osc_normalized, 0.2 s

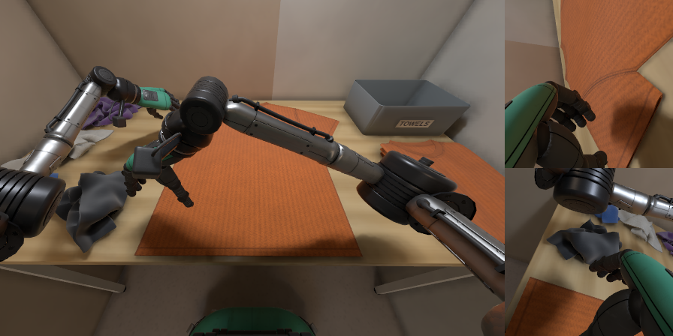R 373 184 115, -14 11 -98, 20 98 8, 96, tips 15 -12 123, 21 106 124, 4 106 125, -13 107 122, -28 104 102. L 767 319 61, 55 16 -82, -27 96 1, 40, tips 15 -19 124, 21 -74 125, 4 -74 125, -12 -75 122, -27 -77 109. Base. Head 0 34. Camera 187 0 402, 67 0 -74, 0 -100 0

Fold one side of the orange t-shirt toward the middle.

[-0.161, 0.146, -0.055, -0.066, -0.109, 0.176, -1.00, 0.000, 0.000, 0.000, 0.000, 0.000, 0.000, 0.000, 0.000, 0.000, 0.000, 0.000, 0.000, 0.000, 0.000, 0.000, 0.000, 0.000, 0.000, 0.000, 0.000, 0.000, 0.17, 0.000, 0.000, 0.000, 0.000, 0.000, 0.000, 0.000, 0.000, 0.000, 0.000, 0.000, 0.000, 0.000, 0.000, 0.000, 0.000, 0.000, 0.000, 0.000, 0.000]
